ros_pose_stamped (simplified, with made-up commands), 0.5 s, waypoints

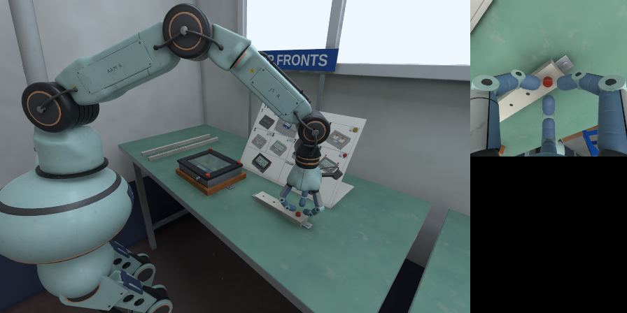R 446 -416 39, 0 0 -100, -90 -43 0, 25, tips 0 -21 133, 18 10 132, -18 10 133. Base. Camera -19 -722 450, 55 73 -41, 80 -61 -1
pose: {position: {x: 0.4462, y: -0.4163, z: 0.0386}, orientation: {x: -0.846, y: 0.533, z: 0.000, w: 0.003}}
gripper: {position: 0.0254}
thumb: {thumb_x: 0.0000, thumb_y: -0.0209, thumb_z: 0.1328}
index: {index_x: 0.0179, index_y: 0.0104, index_z: 0.1324}
middle: {middle_x: -0.0178, middle_y: 0.0102, middle_z: 0.1325}
base: {forward: 0.0000, left: 0.0000, turn_left: 0.000}

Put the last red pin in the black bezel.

pose: {position: {x: 0.4459, y: -0.4138, z: 0.0184}, orientation: {x: -0.844, y: 0.536, z: -0.005, w: 0.000}}
gripper: {position: 0.0259}
thumb: {thumb_x: 0.0000, thumb_y: -0.0215, thumb_z: 0.1336}
index: {index_x: 0.0183, index_y: 0.0109, index_z: 0.1329}
middle: {middle_x: -0.0179, middle_y: 0.0103, middle_z: 0.1325}
base: {forward: -0.0001, left: 0.0000, turn_left: 0.000}
